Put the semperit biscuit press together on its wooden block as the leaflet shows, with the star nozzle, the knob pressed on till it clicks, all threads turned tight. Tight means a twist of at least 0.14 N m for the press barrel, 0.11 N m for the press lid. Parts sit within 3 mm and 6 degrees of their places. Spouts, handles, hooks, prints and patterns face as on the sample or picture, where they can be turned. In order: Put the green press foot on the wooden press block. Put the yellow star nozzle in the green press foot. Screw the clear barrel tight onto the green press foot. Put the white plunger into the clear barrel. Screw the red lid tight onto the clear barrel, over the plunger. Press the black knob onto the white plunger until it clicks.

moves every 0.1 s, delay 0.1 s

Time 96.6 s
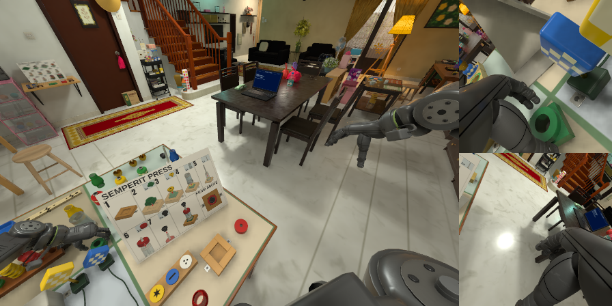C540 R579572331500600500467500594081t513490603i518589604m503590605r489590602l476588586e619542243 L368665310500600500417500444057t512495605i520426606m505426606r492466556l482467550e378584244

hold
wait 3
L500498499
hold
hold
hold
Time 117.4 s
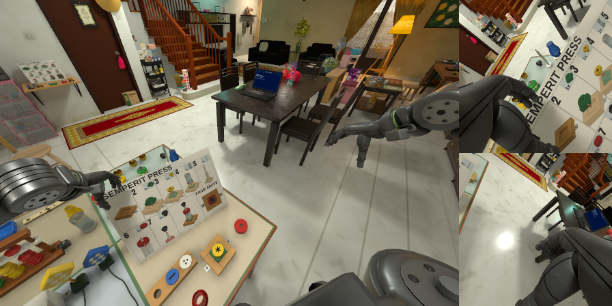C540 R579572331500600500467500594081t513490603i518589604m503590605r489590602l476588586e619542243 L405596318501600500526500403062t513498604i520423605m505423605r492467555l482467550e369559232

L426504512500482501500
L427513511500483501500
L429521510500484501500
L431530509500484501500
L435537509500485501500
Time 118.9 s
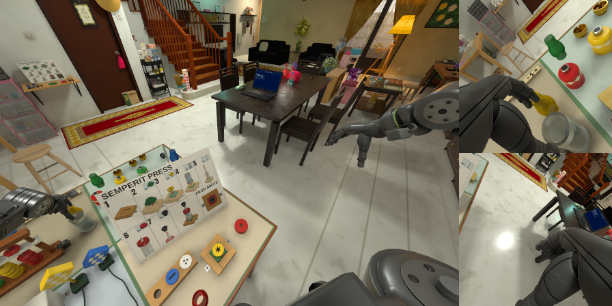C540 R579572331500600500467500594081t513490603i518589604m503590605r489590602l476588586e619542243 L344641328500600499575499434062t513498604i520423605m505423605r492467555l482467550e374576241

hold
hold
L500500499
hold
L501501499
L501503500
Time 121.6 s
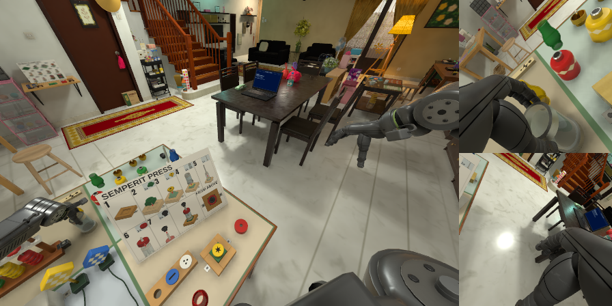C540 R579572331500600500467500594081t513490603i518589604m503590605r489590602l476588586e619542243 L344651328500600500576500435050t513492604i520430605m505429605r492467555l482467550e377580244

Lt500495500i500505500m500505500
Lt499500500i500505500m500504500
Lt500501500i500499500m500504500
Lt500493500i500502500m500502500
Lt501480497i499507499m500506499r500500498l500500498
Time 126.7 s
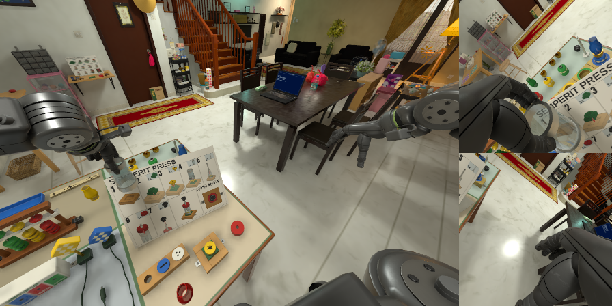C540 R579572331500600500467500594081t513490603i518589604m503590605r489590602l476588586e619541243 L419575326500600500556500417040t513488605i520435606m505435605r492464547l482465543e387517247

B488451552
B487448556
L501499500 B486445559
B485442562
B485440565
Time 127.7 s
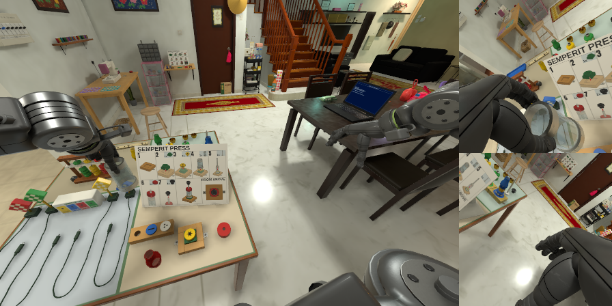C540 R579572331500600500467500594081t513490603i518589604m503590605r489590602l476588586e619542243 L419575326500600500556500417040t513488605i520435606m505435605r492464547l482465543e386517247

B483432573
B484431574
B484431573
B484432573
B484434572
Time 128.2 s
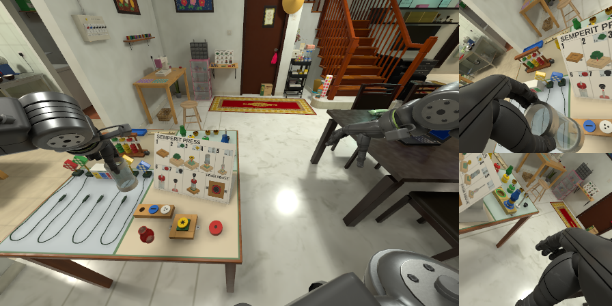C540 R579572331500600500467500594081t513490603i518589604m503590605r489590602l476588586e615542240 L419575326500600500556500417040t513488605i520435606m505435605r492464547l482465543e383517250

B484435571
B484436568
B485438566
B486440564
B486443562
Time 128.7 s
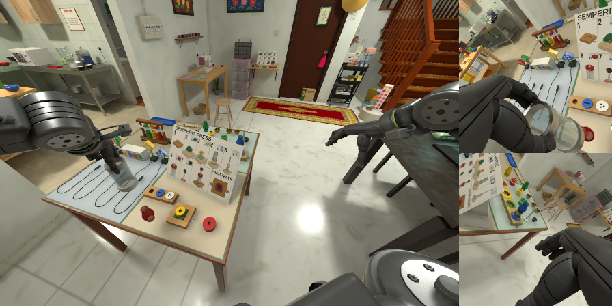C540 R579572331500600500467500594081t513490603i518589604m503590605r489590602l476588586e616542241 L419575326500600500556500417040t513488605i520435606m505435605r492464547l482465543e383517250

B486446558
B487449555
B488452551
B488456547
B489460543
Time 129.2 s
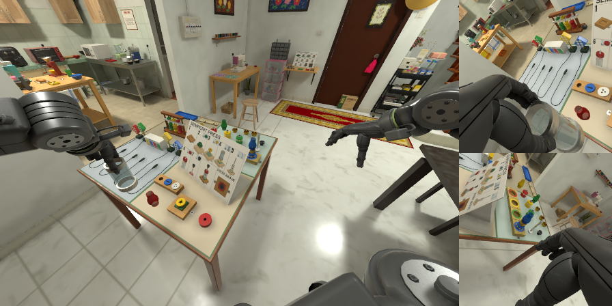C540 R579572331500600499467500594081t513490603i518589604m503590605r489590602l476588586e616541241 L419575326500600500556500417040t513488605i520435606m505435605r492464547l482465543e384517249

B490464539
B491469534
B492473529
B494477525
B495482520
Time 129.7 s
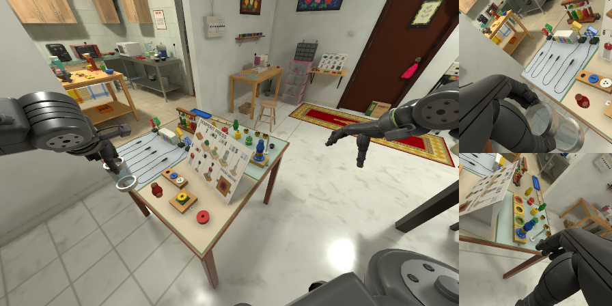C540 R579572331500600500467500594081t513490603i518589604m503590605r489590602l476588586e618541243 L419575326500600500556500417040t513488605i520435606m505435605r492464547l482465543e386517247

B496487514
B497492509
hold
B501497503
B504492507
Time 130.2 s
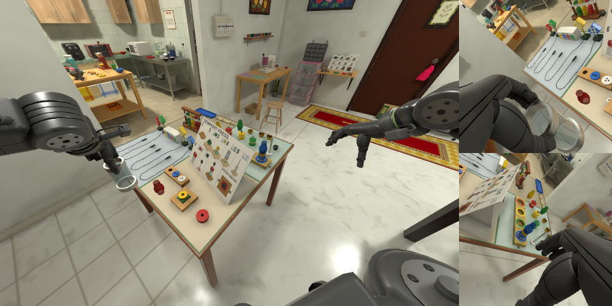C540 R579572331500600500467500594081t513490603i518589604m503590605r489590602l476588586e618542243 L419575326500600500556500417040t513488605i520435606m505435605r492464547l482465543e386517247

B507485513
B510479519
B512472524
B515466529
B518461534
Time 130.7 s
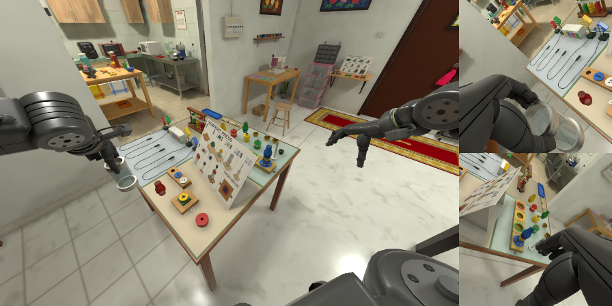C540 R579572331500600500467500594081t513490603i518589604m503590605r489590602l476588586e619542243 L419575326500600500556500417040t513488605i520435606m505435605r492464547l482465543e387517247

B521457539
B523453543
B525449546
B527445550
B528442553
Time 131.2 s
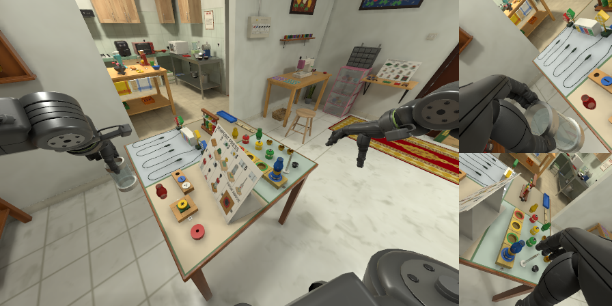C540 R579572331500600500467500594081t513490603i518589604m503590605r489590602l476588586e619542243 L419575326500600500556500417040t513488605i520435606m505435605r492464547l482465543e386517247

B529439554
B530438555
B531437557
B532436558
B532436557
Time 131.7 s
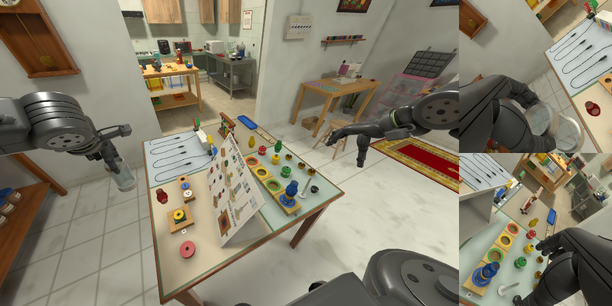C540 R579572331500600500467500594081t513490603i518589604m503590605r489590602l476588586e618542243 L419575326500600500556500417040t513488605i520435606m505435605r492464547l482465543e386517247

B531438556
B530439555
B529441554
Li499517496m499515494 B527444551
B526447548
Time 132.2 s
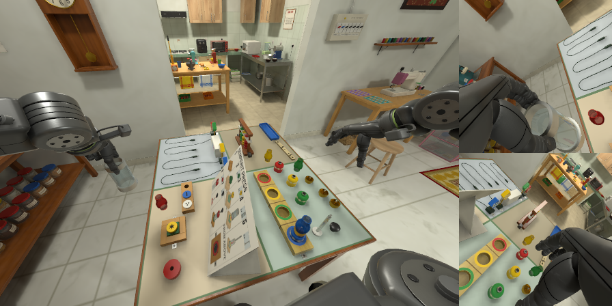C540 R579572331500600499467500594081t513490603i518589604m503590605r489590602l476588586e618541243 L419575326500600500556500417040t513488605i520435606m505435605r492464547l482465543e385517246

B524450544
B522455540
B519460536
B516465532
B513470527
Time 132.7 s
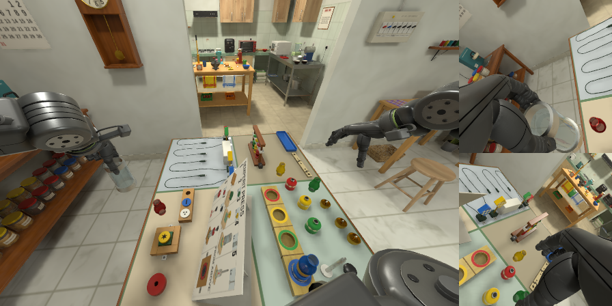C540 R579572331500600499467501594081t513490603i518589604m503590605r489590602l476588586e618541242 L419575325500600500556500417040t513488605i521435605m504435604r492464547l482465543e385517246

B511476521
B508483515
B505489510
hold
hold
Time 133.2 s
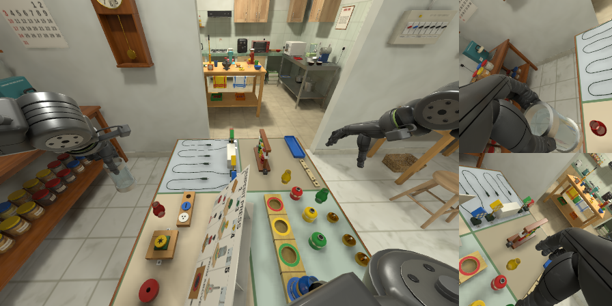C540 R579572331500600499467500594081t513490603i518589604m503590605r489590602l476588586e618541242 L419575325500600500556500417040t513488605i521435605m504435604r492464547l482465543e385517245

hold
B497500499
B485502493
B470506484
Lm500514496 B460509478
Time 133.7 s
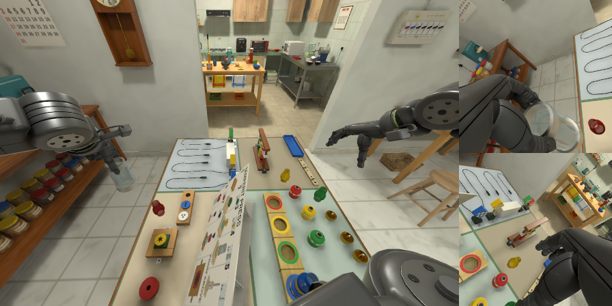C541 R579573330500600499467501594081t513490603i518589604m503590605r489590602l476588586e619541239 L420576325500600499556499417040t513488605i521435605m504435604r492464547l482465543e387517243

B459508478
B467506483
B483503491
hold
hold
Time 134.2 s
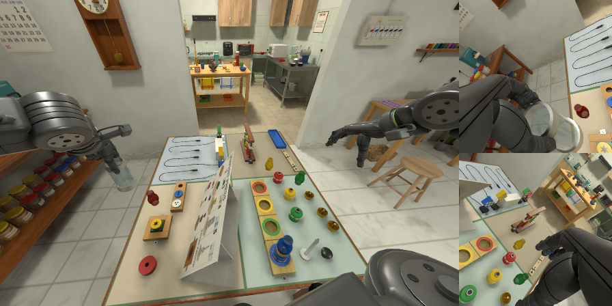C540 R579572332500600500467500594081t513490603i518589604m503590605r489590602l476588586e618542245 L419575327500600500556500417040t513488605i521435605m504435605r492464547l482465543e386517249

hold
hold
hold
hold
hold
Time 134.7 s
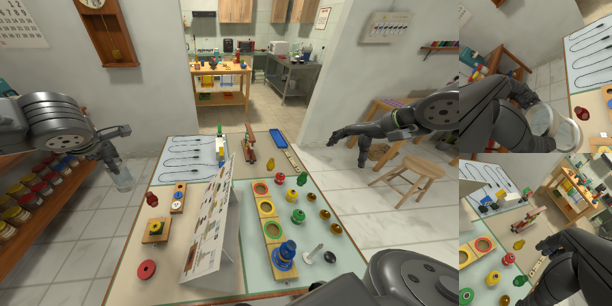C540 R579572331500600500467500594081t513490603i518589604m503590605r489590602l476588586e618542243 L419574326500600500556500417040t513488605i521435605m504435605r492464547l482465543e386517247

hold
hold
hold
hold
L501507496500497500500
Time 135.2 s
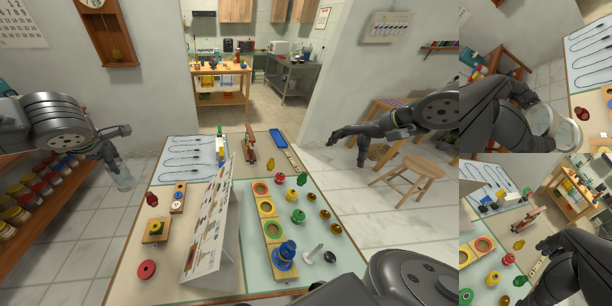C540 R579572331500600500467500594081t513490603i518589604m503590605r489590602l476588586e619541242 L419575326500600500556500417040t513488605i521435605m504435605r492464547l482465543e386517246

L501519498500494500500
L503535499500489500500
L504548499500485500500
L505557498500482500500e510516531
L504563496501481500500e512520534
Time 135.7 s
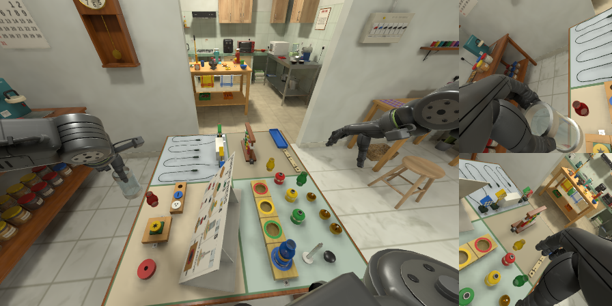C540 R579572331500600500467500594081t513490603i518589604m503590605r489590602l476588586e619541243 L421589326500600499568499427040t513488605i521435605m504435605r492464547l482465543e388521254

L503566495501482500500e512524535
L502567494501483500500e511530534
L500567494501485500500e511533532
L498567494501486500500
L497565494500487500500
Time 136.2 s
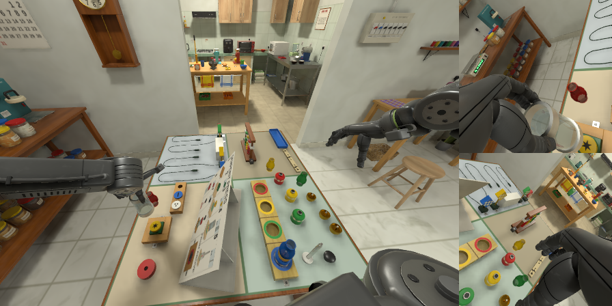C540 R579572331500600500467500594081t513490603i518589604m503590605r489590602l476588586e618542243 L421616324500600500583500445040t513488605i521435605m504435605r492464547l482465543e393532267

L497561494500487500500
L498551495500489500500
L498539496501491500500e510526515
L499523497e507515509
L499511498
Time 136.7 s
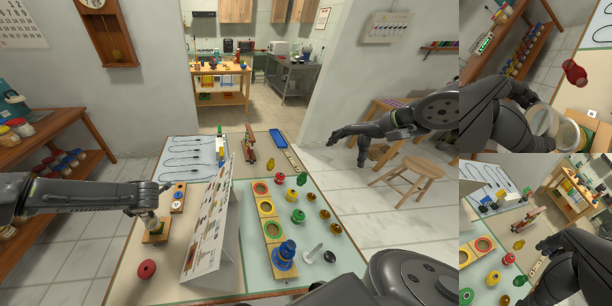C540 R579572331500600500467500594081t513490603i518589604m503590605r489590602l476588586e619541242 L420636323500600500590500457040t513488605i521435605m504435605r492464547l482465543e396545274

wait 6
L499499498
hold
hold
L499500499
L499502499502500499500
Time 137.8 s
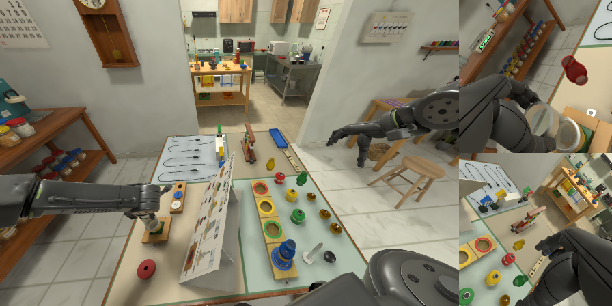C540 R579572331500600500467500594081t513490603i518589604m503590605r489590602l476588586e619541243 L420637323500600501591500458040t513488605i521435605m504435605r492464547l482465543e396546274

L498504499
L498505499
L499505499
L499505499
L500506499
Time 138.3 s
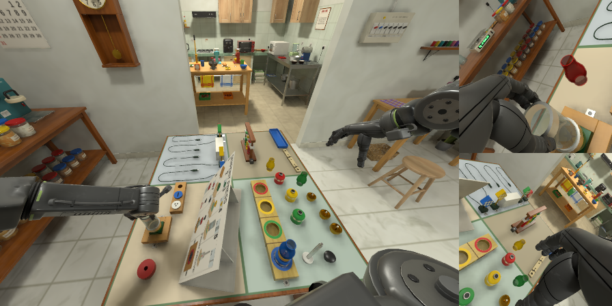C540 R579572331500600500467500594081t513490603i518589604m503590605r489590602l476588586e619541243 L420638323501600502591500458040t513488605i521435605m504435605r492464547l482465543e396547274

L500506499
L500507498
L499498499
hold
hold
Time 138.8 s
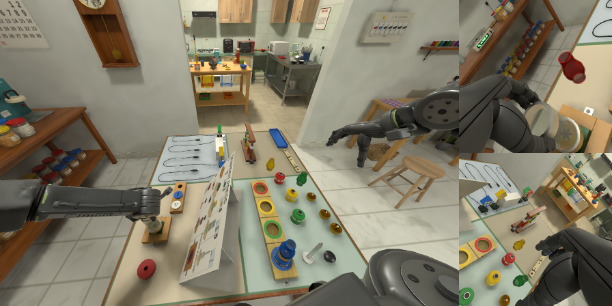C540 R579572331500600500467500594081t513490603i518589604m503590605r489590602l476588586e619541242 L420640323501600502591500458040t512488605i521435605m504435605r492464547l482465543e396548274

hold
hold
hold
L500495499i497517496m501514496
L500492498
L500492498
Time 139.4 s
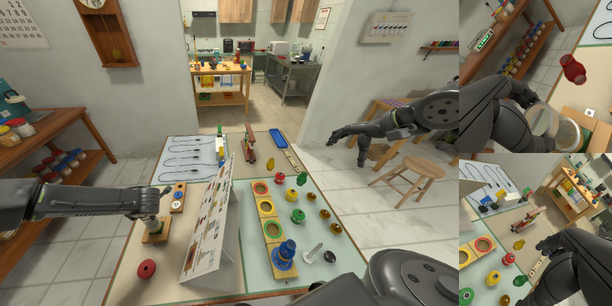C540 R579572331500600500467500594081t513490603i518589604m503590605r489590602l476588586e619541243 L420639323501600502591500458040t512488605i520435605m505435605r492464547l482465543e396547274

L499495498
hold
hold
hold
L500500499
L500502500501500499500
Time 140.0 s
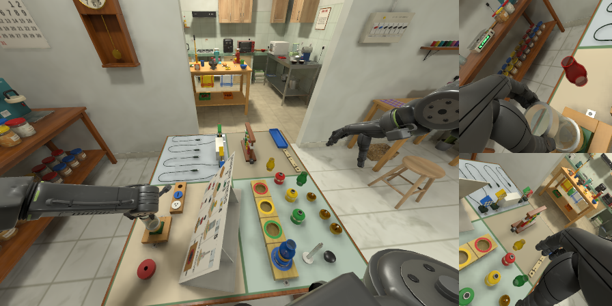C540 R579572331500600500467500594081t513490603i518589604m503590605r489590602l476588586e619541243 L420637323501600502591500458040t512488605i519435605m506435605r492464547l482465543e395547274

L500504500
L500506499
L499507499
L499507499
L499507499
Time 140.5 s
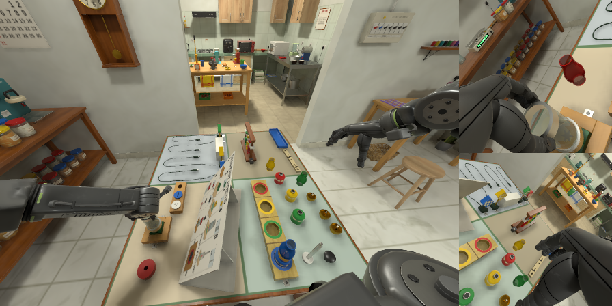C540 R579572331500600500467500594081t513490603i518589604m503590605r489590602l476588586e619541243 L420640323502600503591500458040t512488605i519435605m506435605r492464547l482465543e395549274

L500506499
L500505499
hold
hold
hold
L499501498500511500500t504469491e497496497
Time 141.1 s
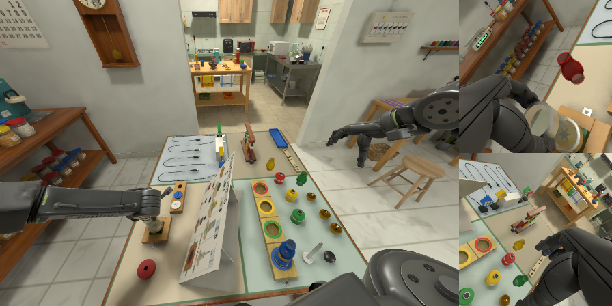C540 R579572331500600500467500594081t513490603i518589604m503590605r489590602l476588586e618541243 L420641324502600503591500458040t512488605i519435605m506435605r492464547l482465543e396550275

L500501498500525500500
L500502498499542500500e474504476
L500502498499555500500e459517459
Re500501501 L500502498500564500500e452529446
Re500502501 L500501498501568500500e456531441
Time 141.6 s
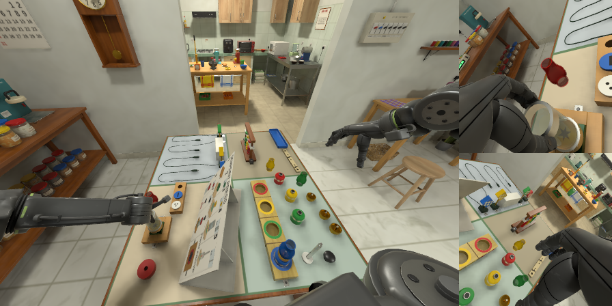C540 R579573331500600500467500594081t513490603i518589604m503590605r489590602l476588586e618542243 L420642324503600500555498417040t514488605i519435605m506435605r492464547l482465543e385553265

L499501497501569500500e466524448
L499502497501568500500t501476495i499513498m500510498e478512463
L499502498502560499500t500492499i500505499m500504499e488502479
L500501498502547499500t500501500i499500500m500500501e495498491
L500501499502520499500t500502500i500499500m500499500
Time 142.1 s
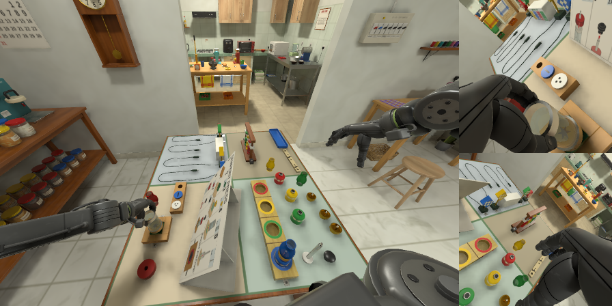C540 R579572331500600500467500594081t513490603i518589604m503590605r489590602l476588586e618541243 L421642323502600498478498402042t514488604i520433605m505434605r492464547l482465543e376557251

L499501499501491499500t500502500i500499500m500499500
L499501499500463500500t500502500i500498500m500498500
L498499499501444500500t500506500i500495500m500495500r500501501l500500501e503534499
L498497500502433501500t499506500i500493500m500492500r500502503l500501503
L498497501503428501500t499504500i500496500m500492500r500501505l500502505e518522528
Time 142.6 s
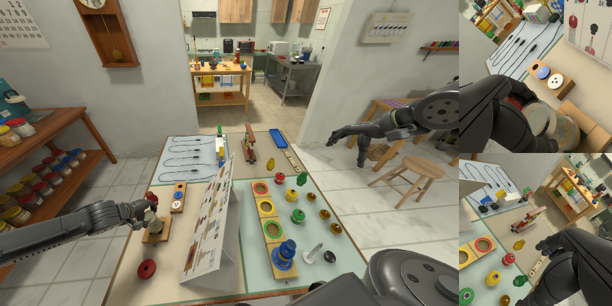C540 R579572331500600500467500594081t513490603i518589604m503590605r489590602l476588586e619541243 L421643323503600498505497400052t514494605i519429605m505429605r492465547l482465543e376567249

L499497501502426501500t499501500m500496500l500500503e527508544
L502499500501427500500m500501500r500500502l500500502e540474564
L501499499500427501500t499499500i501500500r500500502l500500501e554448575
L498497499500426503500e565440572
L494495499500425504500l500500501e568448560
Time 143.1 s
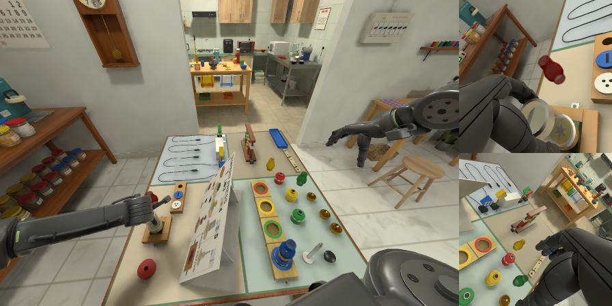C540 R579572331500600500467500594081t513490603i518589604m503590605r489590602l476588586e619541243 L422643323505600501587496450057t513496605i520426605m505426605r492466552l482467547e392559271

L495494499500425504500r500500503l501500503e564465546
L497495499500426503500e557478534
L498495499500428502500t500497500i500503500m500503500e551488527
L500496500500436501500t500495500i500506500m500505500e542495520
L501497500501448500500m500505500e532497514
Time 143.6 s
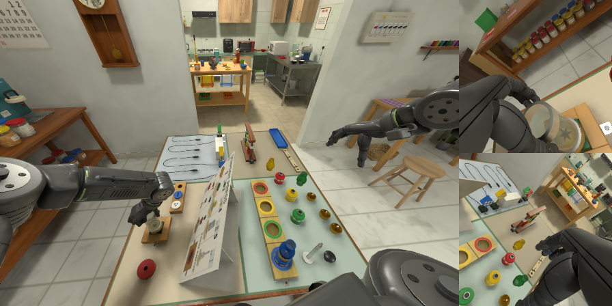C540 R579572331500600500467500594081t513490603i518589604m503590605r489590602l476588586e618541243 L419642322499600502588500547054t513494605i520428605m505427605r492466556l482467550e414549285

L502497500501466500500t500495500i500505500m500505500
L501498500t500496500i500505500m500505500
Lt500496500i500505500m500505500
Lt500501500i499500500m500505500
L499499499t501500500i499500500m500500501
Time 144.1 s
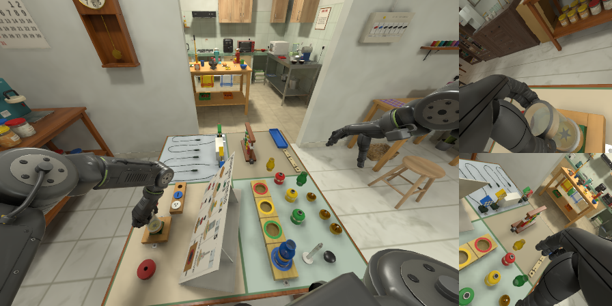C540 R579572331500600500467500594081t513490603i518589604m503590605r489590602l476588586e618541242 L420642323498600502564500577043t512490605i520434605m505435605r492466556l482467550e418549287

Lt501488499i499505500m500504499r500500499l500500499
L499499499500507500500t502475495i499512498m500509497r500500497l500500498
L498498500500519500500t503468492i499516497m500514495
L498498500499535500500l500500498
L499498500499551500500t503469491i499518496m499515495r500500498l501500498
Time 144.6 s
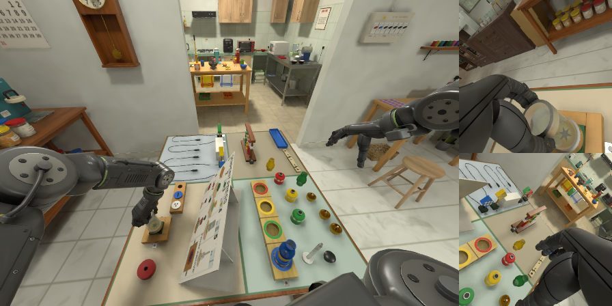C540 R579572331500600500467500594081t513490603i518589604m503590605r489590602l476588586e618541242 L420642323498600502576500565040t512488604i520435605m506436605r492466553l482467548e418547287

L499499498499563499500r500500498e481486490
L500499498500570499500r500500498l500500498e464492482
L500499499500572499500e454497476
L501499500501573499500r499500498l500500498e447506470
L502499500501573499500e440516461
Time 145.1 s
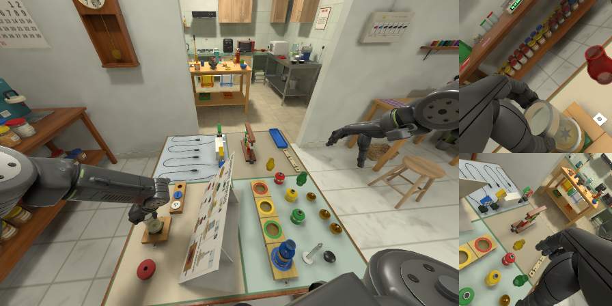C540 R579572331500600500467500594081t513490603i518589604m503590605r489590602l476588586e618541242 L419642323501600501598499478040t513488604i521435605m505436605r492466550l482467546e406543280

L502499499501573499500r500500498l500499498e435525451
L501499499502573499500e435532441
Re500500501 L500499498502573499500e440533437
L499499498502573500500m500515496r500499499l500499499e452529440
L498499497502573500500e465522448
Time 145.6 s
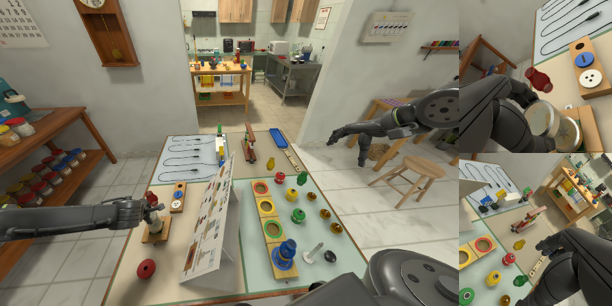C540 R579571331500600500467500594081t513490603i518589604m503590605r489590602l476588586e619541243 L421642324503600499533498406040t513488604i521435605m505436605r492466548l482466544e382554260

L497499497502567499500t501484498i499509499m500508499e479511465
Re500501501 L498499498502558499500t500500499i500501500m499500500r500501501l500501501e490498484
Lt500501500i500499500m500499500e496500493
L498499500502506499500t500501500i500498500m500499500
L498498500500477499500t500501500i500498500m500498500
